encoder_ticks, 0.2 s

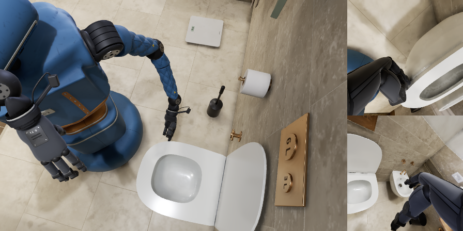R joints 136 9 -74 114 -91 107 -76, 431 28 590, 0 0 -100, 100 0 0, 96, tips 17 -13 122, 29 106 123, 6 107 125, -18 107 121. L joints -5 40 -22 68 -38 34 -130, 377 336 -25, 70 -72 0, 0 0 100, 0, tips 23 -43 81, 23 -46 123, 6 -44 75, -13 -40 67. Torso joints 149. Camera 681 200 1168, -32 18 -93, 50 86 -1
3595,2151,1209,3345,1012,3264,1179,96,17,-13,122,29,106,123,6,107,125,-18,107,121,1996,2503,1801,2824,1610,2433,565,0,23,-43,81,23,-46,123,6,-44,75,-13,-40,67,149

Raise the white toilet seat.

3594,2151,1209,3344,1012,3264,1178,96,17,-13,122,29,106,124,6,107,125,-18,107,121,2007,2492,1798,2802,1607,2441,559,0,23,-44,81,24,-46,124,6,-44,75,-13,-40,67,149
